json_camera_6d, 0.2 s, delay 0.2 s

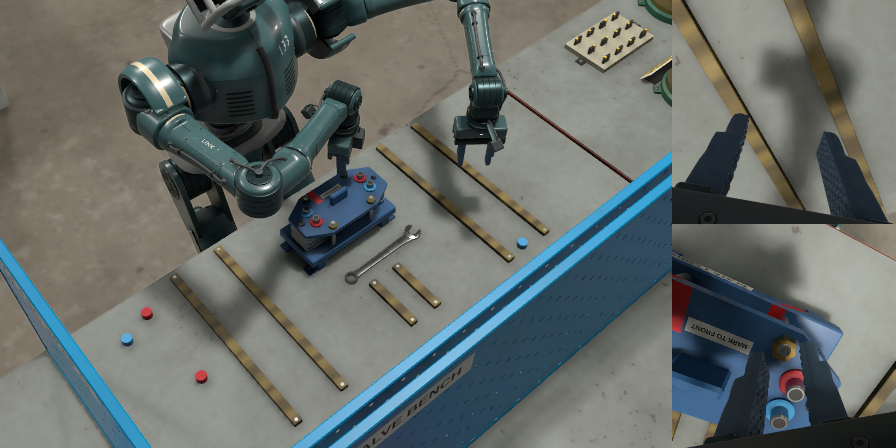R 16 -134 1853, 0 61 80, 22 -78 59, 24. L 316 -148 1874, 1 61 79, -100 2 -1, 52. Base. Camera 2364, 0 -61 -80
{"right": {"position": [0.016, -0.134, 1.853], "rotation": [-0.975, -0.174, 0.135, 0.221, -0.777, 0.590], "gripper": 0.024}, "left": {"position": [0.316, -0.148, 1.874], "rotation": [0.025, 0.794, -0.608, -1.000, 0.023, -0.011], "gripper": 0.052}, "base": [0.000, 0.000, 0.000]}

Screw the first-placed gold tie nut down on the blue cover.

{"right": {"position": [0.017, -0.132, 1.855], "rotation": [-0.834, 0.441, -0.333, -0.552, -0.662, 0.506], "gripper": 0.024}, "left": {"position": [0.316, -0.148, 1.874], "rotation": [0.025, 0.794, -0.608, -1.000, 0.023, -0.011], "gripper": 0.052}, "base": [0.000, 0.000, 0.000]}
